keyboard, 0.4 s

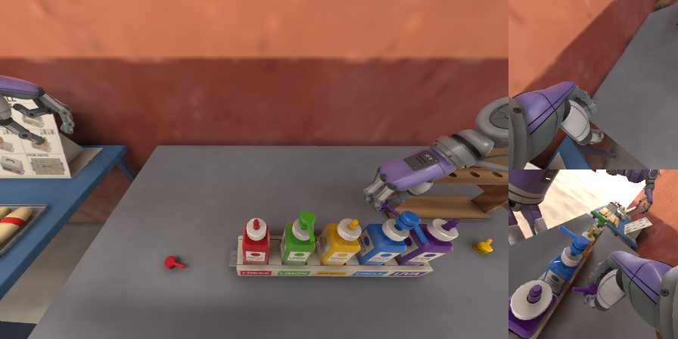R 300 334 224, 0 100 0, -100 0 -3, 18, tips 16 31 124, 24 63 125, 6 64 125, -10 44 55. L -437 202 315, 0 100 0, -51 0 -86, 34, tips 15 -22 125, 24 -71 125, 6 -71 125, -10 -40 66. Base. Head 0 45. Camera 490, 0 71 71, 100 0 0

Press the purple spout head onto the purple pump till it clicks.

R> d23 r36 s29 e17 x15 thumb 0 -2 1 index 0 1 1 middle 0 2 0 L> x1
